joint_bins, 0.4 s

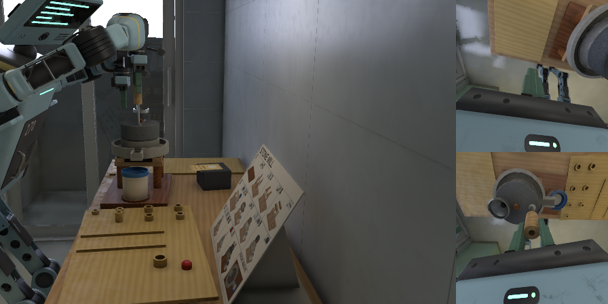R joints 141 1 -89 75 -63 99 -118, 445 60 1175, -1 0 -100, 26 -97 0, 26. L joints 123 69 -77 126 105 -105 59, 372 315 1082, 1 1 -100, -1 -100 -1, 0. Torso joints 437. Base. Camera 558 -1553 1358, 13 96 -24, 99 -12 3

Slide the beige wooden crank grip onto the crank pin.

125 129 126 133 125 124 130 0 128 128 128 128 128 128 128 0 128 128 128 128
